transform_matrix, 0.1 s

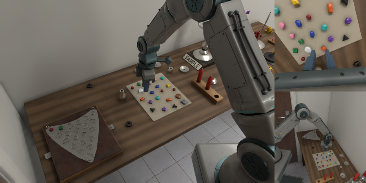R 308 -458 74, 1 1 -100, -15 99 0, 23. Base. Camera 381 229 746, -4 -70 -71, -100 3 2
matrix: -0.989 -0.146 0.006 0.308 -0.146 0.989 0.005 -0.458 -0.007 0.004 -1.000 0.074; gripper: 0.023
base: 0.000 0.000 0.000

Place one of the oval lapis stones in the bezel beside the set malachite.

matrix: -0.979 -0.206 0.012 0.281 -0.206 0.979 -0.001 -0.479 -0.011 -0.003 -1.000 0.058
